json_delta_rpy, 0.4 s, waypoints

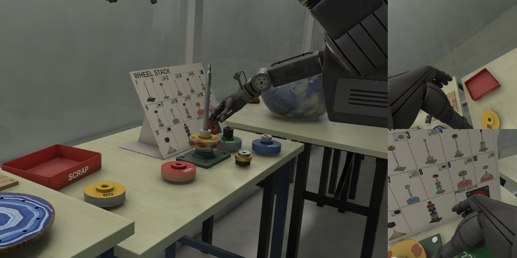R 470 -507 853, 42 54 -73, 59 -77 -23, 81, tips 13 -10 103, 17 86 105, 3 89 106, -11 90 103, -24 88 86. L 567 -52 1225, 0 0 -100, -100 0 0, 81, tips 13 10 103, 18 -89 104, 3 -90 105, -11 -90 102, -24 -88 86. Base. Camera 112 876 1207, 29 -92 -27, -95 -31 5

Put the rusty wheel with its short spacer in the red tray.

{"right": {"position": {"x": 11.1, "y": 88.1, "z": -12.7}, "rotation": {"roll": -0.1, "pitch": 1.2, "yaw": 19.4}, "thumb": {"thumb_x": 0.0, "thumb_y": 0.7, "thumb_z": 0.5}, "index": {"index_x": 0.1, "index_y": 3.0, "index_z": -1.3}, "middle": {"middle_x": 0.0, "middle_y": -0.6, "middle_z": 0.0}, "ring": {"ring_x": 0.1, "ring_y": -0.3, "ring_z": 0.0}, "little": {"little_x": 0.1, "little_y": 0.1, "little_z": 0.1}}, "left": {"position": {"x": -0.5, "y": 0.1, "z": 0.4}}, "base": {"forward": 0.1, "left": -0.1, "turn_left": 0.0}}
